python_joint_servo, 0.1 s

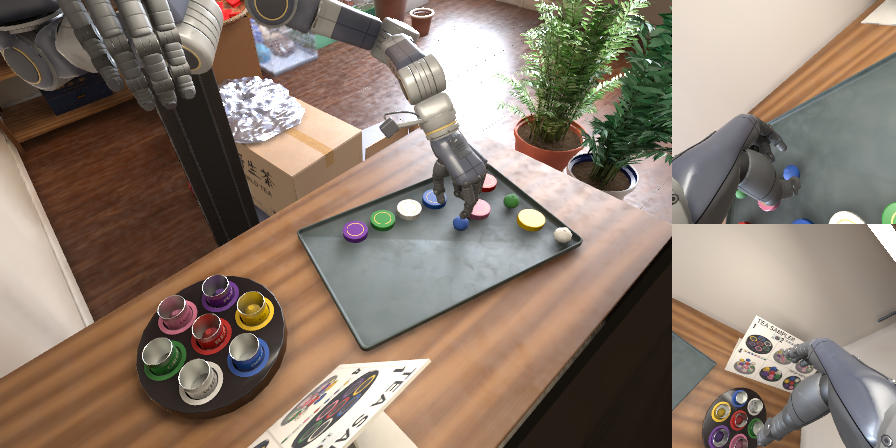R joints -41 102 29 68 -59 -116 -14, 532 -69 469, 0 0 -100, 100 0 0, 96, tips 15 -12 123, 21 106 124, 4 106 125, -13 107 122, -28 104 102. L joints 68 62 -82 95 43 -66 33, 549 330 79, 3 0 -100, -99 -12 -3, 24, tips 15 -20 124, 15 -74 125, 6 -43 74, -10 -41 65, -22 -39 59. Torso joints 566. Base. Camera 934 -98 624, -62 29 -73, 49 87 -8
right.servo_j([-0.722, 1.786, 0.503, 1.190, -1.028, -2.020, -0.237])
right.gripper.move(0.096)
right.move_thumb(0.015, -0.012, 0.123)
right.move_index(0.021, 0.106, 0.124)
right.move_middle(0.004, 0.106, 0.125)
right.move_ring(-0.013, 0.107, 0.122)
right.move_little(-0.028, 0.104, 0.102)
left.servo_j([1.186, 1.089, -1.431, 1.666, 0.748, -1.147, 0.574])
left.gripper.move(0.024)
left.move_thumb(0.015, -0.020, 0.124)
left.move_index(0.015, -0.074, 0.125)
left.move_middle(0.006, -0.043, 0.074)
left.move_ring(-0.010, -0.041, 0.065)
left.move_little(-0.022, -0.039, 0.059)
torso.move(0.566)
base.move(0.000, 0.000, 0.000)

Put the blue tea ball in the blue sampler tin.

right.servo_j([-0.721, 1.788, 0.503, 1.189, -1.029, -2.020, -0.238])
left.servo_j([1.218, 1.064, -1.444, 1.613, 0.725, -1.097, 0.547])
left.move_thumb(0.015, -0.019, 0.124)
left.move_middle(0.006, -0.044, 0.074)
left.move_little(-0.021, -0.039, 0.059)
